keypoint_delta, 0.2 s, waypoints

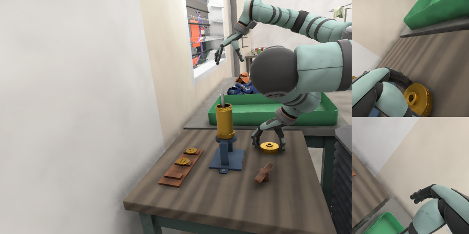R 211 97 952, 0 100 0, -96 0 30, 81, tips 13 -10 103, 18 89 104, 3 90 105. L 271 374 695, 0 100 0, 80 0 -60, 70, tips 13 2 105, 18 -81 105, 3 -81 106. Camera 391, -4 31 95, 99 14 0

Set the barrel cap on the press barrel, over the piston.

R500500500500500500500500500 L500502500496500503503500497t500500500i500500500m500500500
